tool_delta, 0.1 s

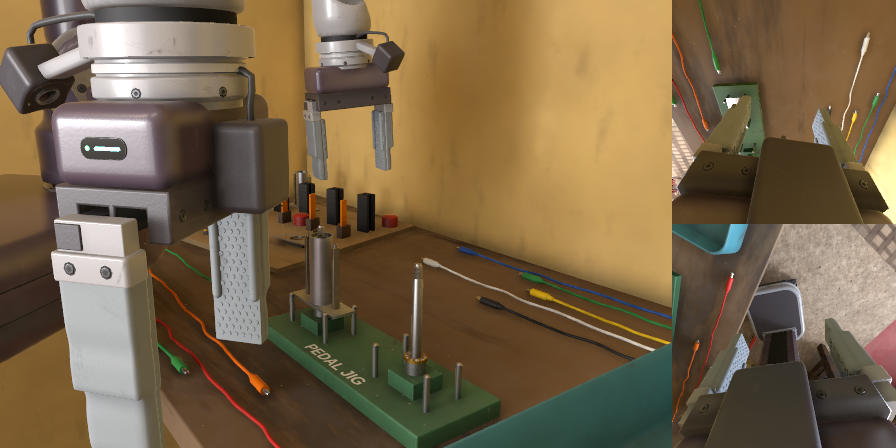R -69 134 256, 0 100 0, -29 0 -96, 94. L 19 118 750, 6 100 4, 93 -7 37, 77. Base. Camera 304, 0 25 97, 100 1 0

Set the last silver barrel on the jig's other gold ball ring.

R500500500 L550520504496504509500 B500500500
